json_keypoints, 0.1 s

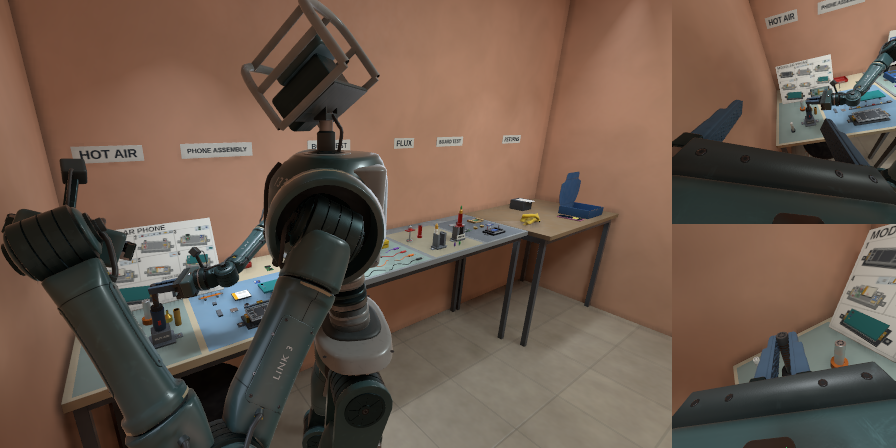R 517 -226 178, 99 3 -15, 3 -100 -1, 14. L 424 174 471, 44 -86 -25, -85 -31 -42, 110. Base. Camera 92 691 637, -11 -95 -29, -99 12 0
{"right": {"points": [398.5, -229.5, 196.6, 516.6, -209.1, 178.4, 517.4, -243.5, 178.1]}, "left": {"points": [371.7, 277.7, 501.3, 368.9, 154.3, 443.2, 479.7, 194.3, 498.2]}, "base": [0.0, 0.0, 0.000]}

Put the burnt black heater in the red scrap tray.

{"right": {"points": [397.8, -229.3, 225.2, 516.5, -212.9, 209.5, 517.1, -240.4, 209.5]}, "left": {"points": [369.7, 277.8, 501.9, 367.0, 154.4, 443.8, 477.6, 194.4, 499.1]}, "base": [-0.3, 0.0, 0.000]}
